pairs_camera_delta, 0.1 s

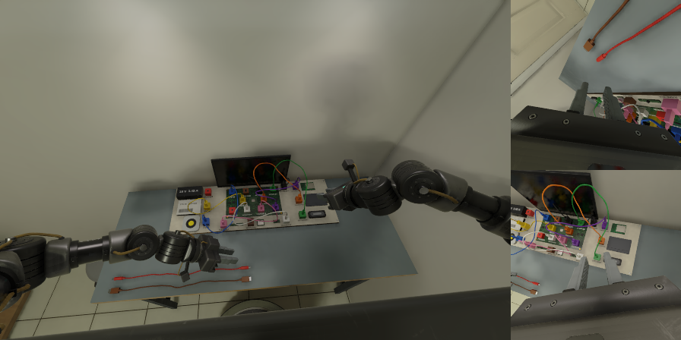R 231 80 691, -29 9 95, 87 -38 31, 29. L -79 292 706, 75 35 56, -41 -42 81, 29. Base. Head -5 52. Camera 827, 0 -62 -79

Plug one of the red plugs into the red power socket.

R: position x=+0 y=+0 z=+0 | L: position x=-9 y=+21 z=+6 rotation rx=+14.4 ry=+8.6 rz=+9.3 | base forward=+0 left=+0 turn_left=+0.0
